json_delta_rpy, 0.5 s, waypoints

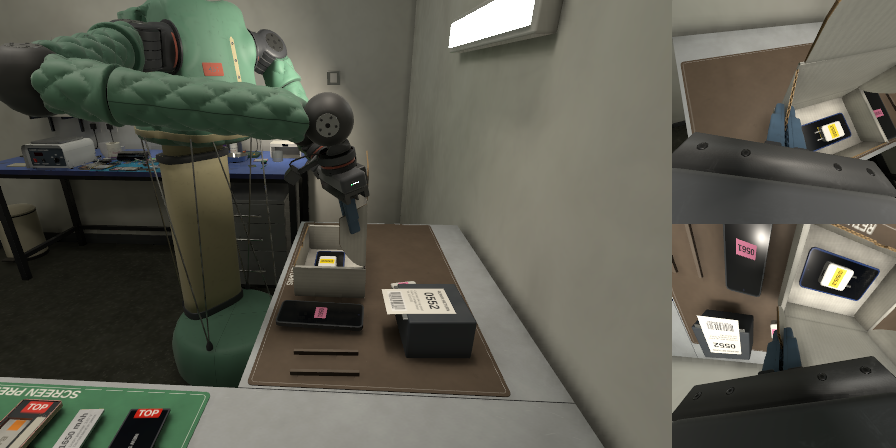R 901 -243 990, 10 22 -97, -91 42 0, 2. L 751 -54 985, 70 12 -70, 17 -99 0, 2. Base. Camera 1308 -764 1263, -60 70 -38, 76 65 0

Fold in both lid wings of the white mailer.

{"right": {"position": {"x": -19.3, "y": 2.9, "z": -4.0}, "rotation": {"roll": 5.6, "pitch": -2.4, "yaw": -27.3}, "grip": 0.00}, "left": {"position": {"x": -0.4, "y": -22.4, "z": -5.5}, "rotation": {"roll": 1.4, "pitch": -6.2, "yaw": 27.2}, "grip": 0.00}, "base": {"forward": -0.1, "left": 0.0, "turn_left": 0.0}}
